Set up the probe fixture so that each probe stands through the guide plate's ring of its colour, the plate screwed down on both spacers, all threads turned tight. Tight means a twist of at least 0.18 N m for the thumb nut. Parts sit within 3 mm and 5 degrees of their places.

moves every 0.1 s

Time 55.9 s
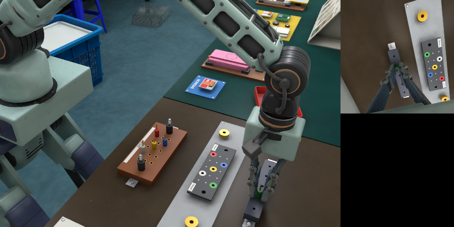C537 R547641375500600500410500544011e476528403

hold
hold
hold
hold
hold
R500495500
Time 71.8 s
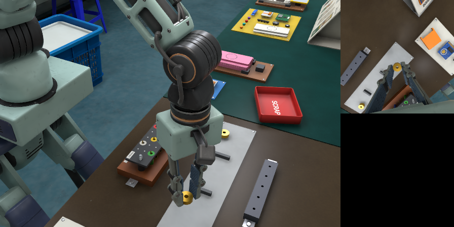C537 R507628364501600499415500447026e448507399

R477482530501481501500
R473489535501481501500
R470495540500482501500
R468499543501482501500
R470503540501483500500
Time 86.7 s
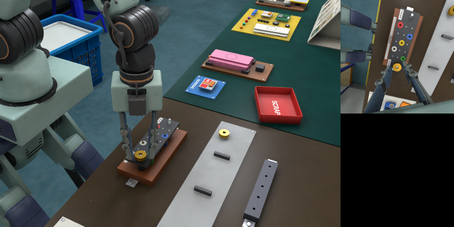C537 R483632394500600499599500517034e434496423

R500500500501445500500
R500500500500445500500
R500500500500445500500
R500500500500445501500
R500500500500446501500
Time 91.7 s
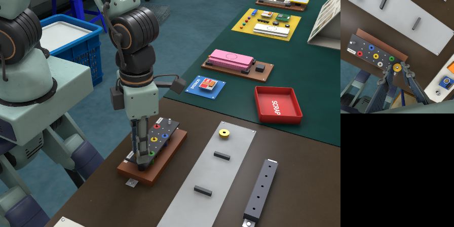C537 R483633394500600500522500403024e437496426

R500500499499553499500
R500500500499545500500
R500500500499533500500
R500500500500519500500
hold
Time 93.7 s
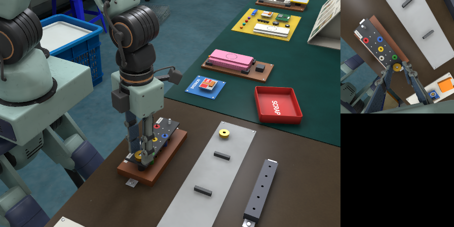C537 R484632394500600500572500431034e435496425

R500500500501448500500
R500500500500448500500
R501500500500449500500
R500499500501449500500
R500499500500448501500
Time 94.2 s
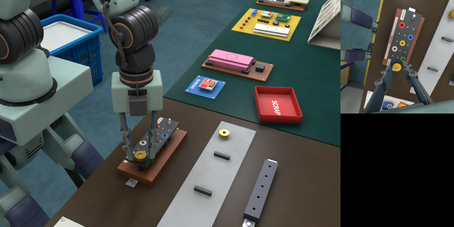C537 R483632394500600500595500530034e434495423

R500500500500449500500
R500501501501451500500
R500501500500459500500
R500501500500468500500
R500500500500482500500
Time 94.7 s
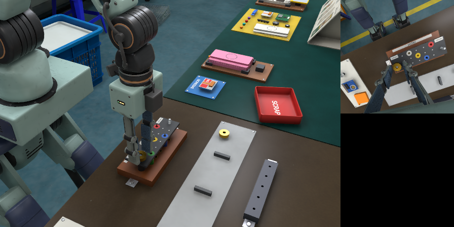C537 R483632394500600500551500586034e433496421

hold
hold
R500500500500501500466
hold
hold
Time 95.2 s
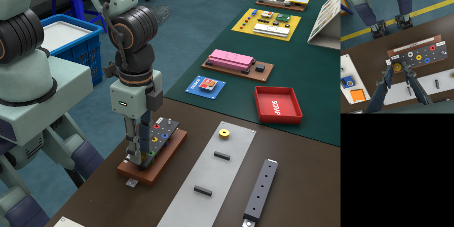C537 R483632394500600500548500588025e433495421

hold
hold
hold
R500500500500501500500
R500500500500508500500
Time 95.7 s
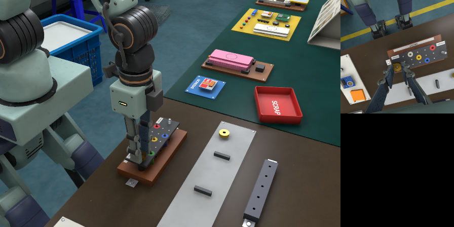C537 R483632394500600500548500588024e433495421

R500500500500518500500
R500500500500527500500
R500500500500534500500
R500500500500537500500
R500500500500537500500
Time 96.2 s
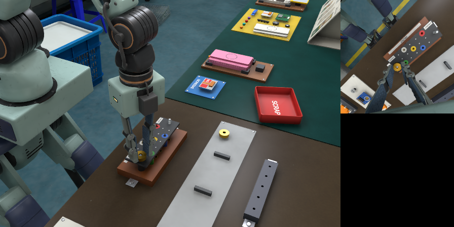C537 R483632394500600500585500552024e434496422

R501500500500530500500
R501500501500523500500
R501500501500513500500
hold
hold
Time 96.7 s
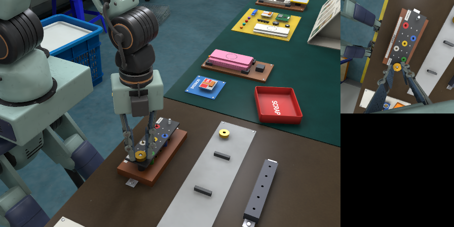C537 R483632394500600500598500519024e434496423

R501500500500507500500
R501500500500516500500
R501500500499525500500
R501500501499530500500
R501500500500527500500
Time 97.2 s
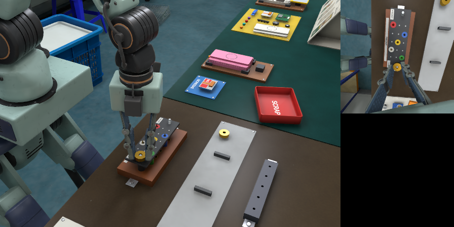C537 R483632394500600500599500485024e435496424

R501500500500521500500
R501500500500512500500
hold
hold
R501500500500507500500
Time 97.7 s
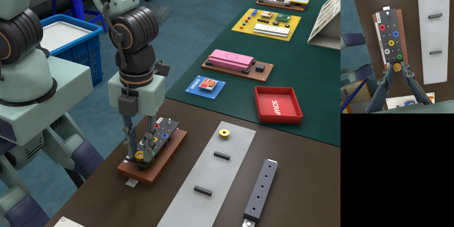C537 R483632394500600500594500465024e435496424

R501500500500516500500
R501500500500525500500
R501500500499530500500
R501500500499528500500
R501500500500521499500
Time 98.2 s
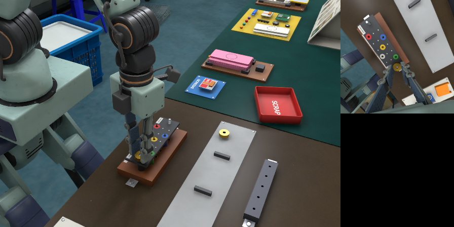C537 R483632394499600500570500428024e436496425

R501500500500511499500
hold
hold
R501500500500508500500
R501500500499517500500
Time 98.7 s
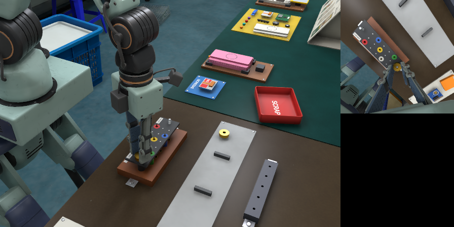C537 R483632394500600500558501419024e436496425

R501500500499525500500
R501500500500530499500
R501500500500528499500
R501500500499521499500
R501500500499512500500
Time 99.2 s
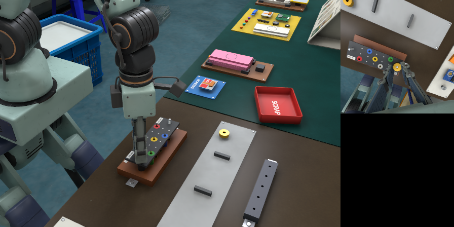C537 R483632394500600500515501401024e437496427

hold
hold
R501500500500507499500
R501500500499516499500
R501500500499525499500
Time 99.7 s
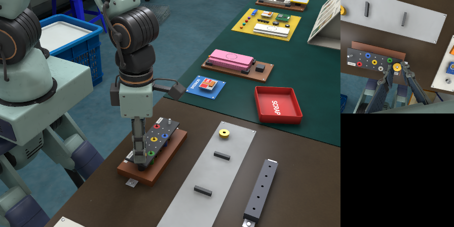C537 R483632394500600500500500400024e437496427

R501500500499531499500
R501500499500528500500
R501500499500522500500
R501500499500514500500
hold
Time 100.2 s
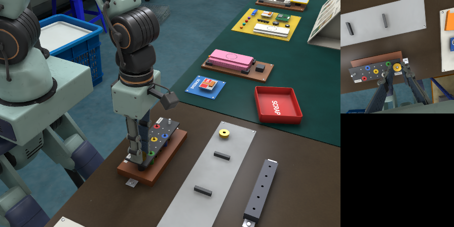C537 R483632394499600500460500408024e438496428

hold
R500500500499502499517
hold
R500500500500501500500
hold
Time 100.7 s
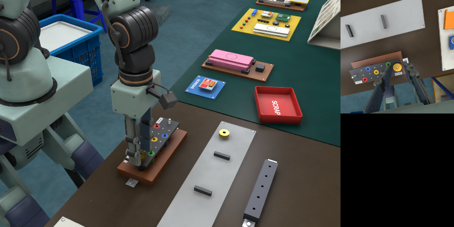C537 R484632394500600500458500409041e437496428

hold
hold
R500494500500496500500
R502488501500490500500
R510486506500474500500
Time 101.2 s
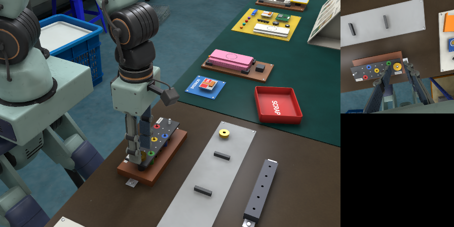C537 R484629395500600500469500405041e434495429

R518488512500459501500
R525492516500451501500
R529495519501448500500
R532497520501447500500
R533499521500447500500
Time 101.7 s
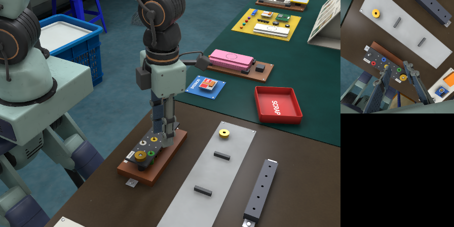C537 R497625403500600500551500414041e438496429

R534500522500447500500
R534500522501447500500
R534500522501447500500
R534501521501447500500
R534501522501447500500
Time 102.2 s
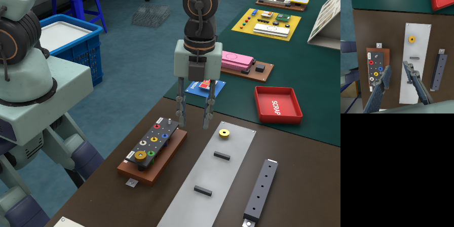C537 R516625415499600500600501497041e449501429

R533502521501447500500
R532506521500447500500
R530511519500447499500
R526519516501448500500
R520524512501453500500
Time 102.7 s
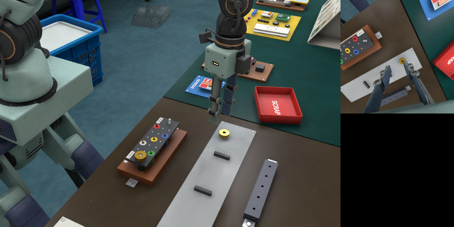C537 R532630426499600500558501582041e462508427

R512524508501465499500
R505518504500479499500
R501511501500490499500
hold
hold
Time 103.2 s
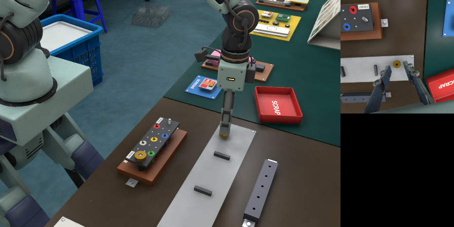C537 R535639428500600500524500597041e468513424

hold
R499506499
R499512499
R499514500
R500511500
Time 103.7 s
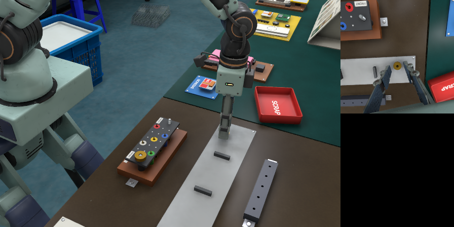C537 R535642428500600500524500597041e470514424

R500506500
hold
hold
R500500500500500500460
hold
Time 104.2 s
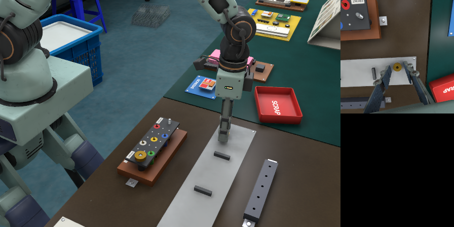C537 R535644428500600500524500597037e470515424

hold
hold
hold
hold
hold
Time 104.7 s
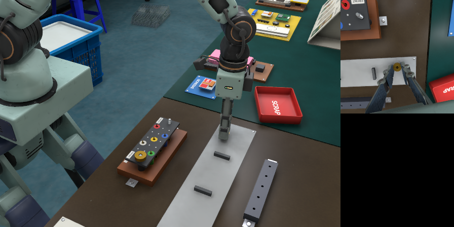C537 R535644428500600500524500597024e470515424

hold
R500494500500496500500
R500488500500489500500
R498481500500473501500
R497477500500459501500
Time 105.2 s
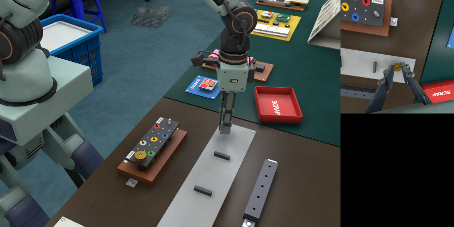C537 R535638428500600500496500600024e468513422

R495476500500452500500
R492478499500449500500
R488481499500447501500
R487483500500448501500
R484486500500447501500
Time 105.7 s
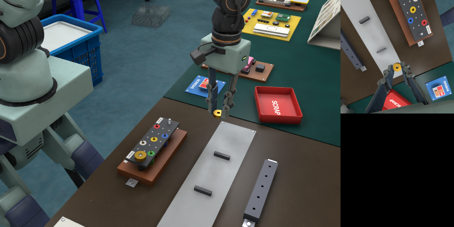C537 R529627428501600500415501553024e459508416

R481489500501448501500
R477492499501447501500
R474494500500447501500
R473497500500447501500
R471499500500448501500
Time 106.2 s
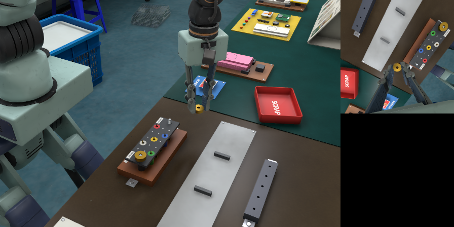C537 R514624428500600500414500449024e445502410

R471501499501448501500e478494490
R471502499500448500500e479495489
R472504500500449501500e482496490
R475506500500452501500
R484508500501464501500
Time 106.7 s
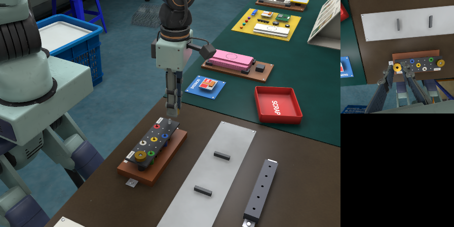C537 R501626427500600499479500402024e437500406

R491508500501477500500
R497504500500490500500
R499501500500497500500
hold
hold
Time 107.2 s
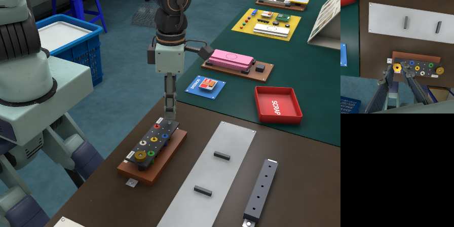C537 R500628427500600500493500400024e437501404

R499503500
R498505500
R499506499
R500505500
R500505500
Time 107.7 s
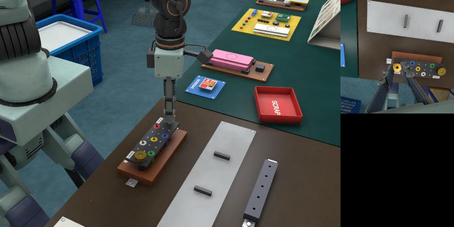C537 R499631427500600500493500400024e439502403

R499506500
R499504500
hold
hold
R500500500500513500500
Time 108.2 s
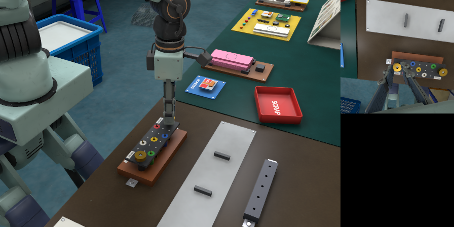C537 R499632427500600500491500400024e439502402

R500500500500527500500
R500500500499540500500
R500500500500550500500
R500500500500554500500
R500500500499555500500
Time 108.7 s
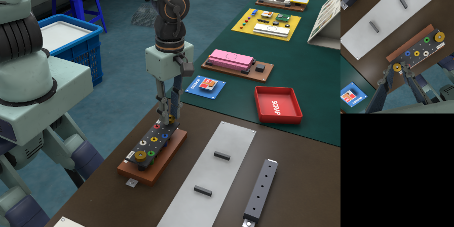C537 R499632427500600500419500441024e439500410

R500500500499555500500
R500500500499555500500
R500500500499555500500
R500500501499555500500
R500500501499555500500
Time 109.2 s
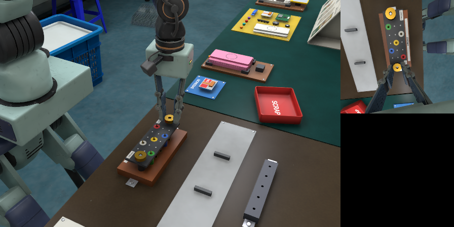C537 R499632427500600499408500540024e440498418

R500500501500555500500
R500500501500556500500
R500500501500555500500
R501500500500555499500
R501500500499555499500
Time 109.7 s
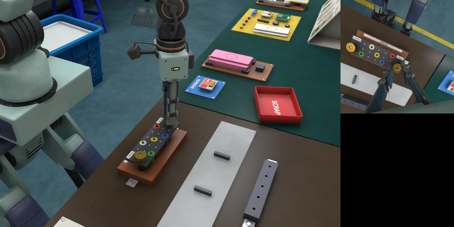C537 R499632427500600500488500599024e440498423

R501500500499556499500
R501500500499555499500
R501500500499554499500
R501500500499555499500
R501500500499556499500
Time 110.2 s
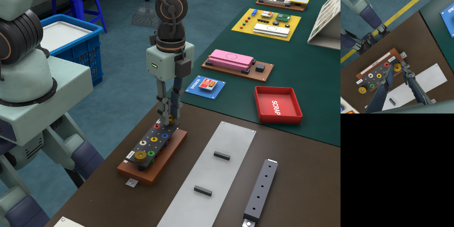C537 R499632427500600500586500552024e441497427

R501500500499555499500
R501500500499555499500
R501501500499556499500
R501501500499555499500
R501501499499555499500
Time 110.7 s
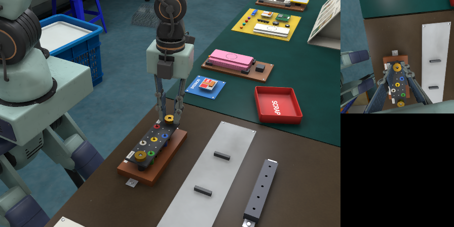C537 R499632427500600500592500462024e441497430

R500501499499555499500
R500501499499555499500
R500501499499556499500
R500501499499553499500
R500501499498539500500
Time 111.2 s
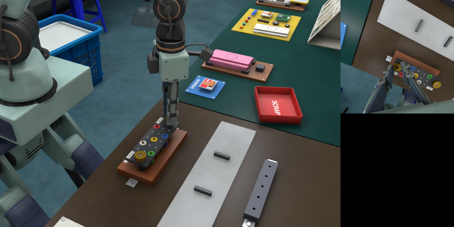C537 R499632427500600501518501402024e441497434

R500501499498524500500
R500501499499517500500
R500501499499513499500e500501511
R500500499499507499500
hold
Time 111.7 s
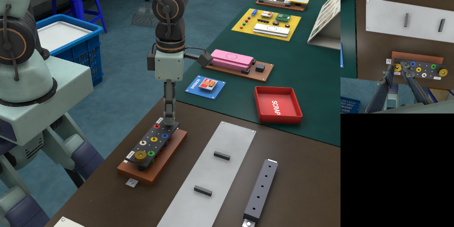C537 R499632427500600501493501400024e441497437

R500500499499500500500
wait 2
R500501499499499500510
R500501499499495500500
R500500500500485500500
R500500501500474500500
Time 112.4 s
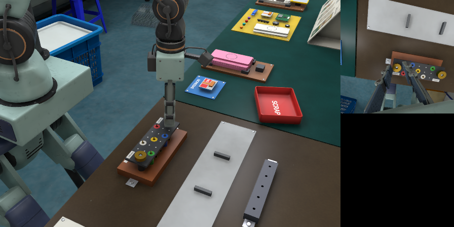C537 R499632427500600500503500400034e441497437

R500500501500460500500
R500500500500450500500
R500500500500446500500
R500500500500445500500
R500500500500446501500
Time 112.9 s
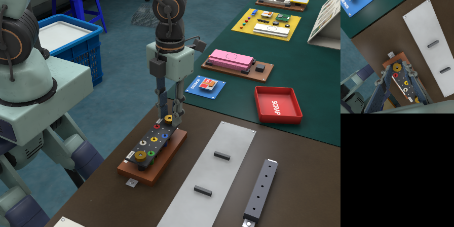C537 R499632427500600500580500440034e441497434

R500500500500445501500
R500500500501445501500
R500500500501445500500
R500500500500445500500
R500500501500445500500
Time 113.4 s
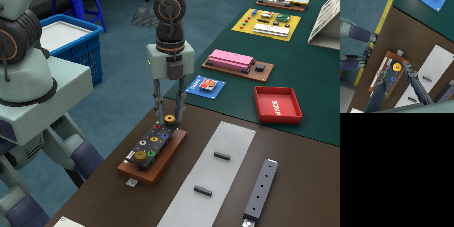C537 R499632427500600500592500538034e440497430

R500500500500445501500
R500500500500445501500
R500500500501446500500
R500500500501445500500
R500500500500445500500
